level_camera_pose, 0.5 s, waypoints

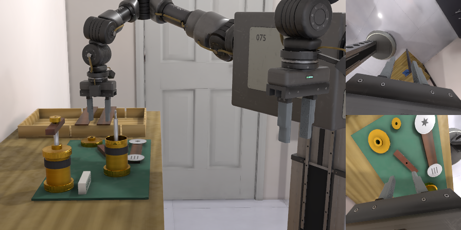R -243 347 1459, 0 100 0, 99 0 -14, 45. L 223 219 794, 0 100 0, -85 0 -53, 43. Base. Camera 483, 0 23 97, 100 0 0
R439587615500600500599500486045 L556555449500600500415500447043 B500500500

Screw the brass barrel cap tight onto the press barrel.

R427606643500600501600500500045
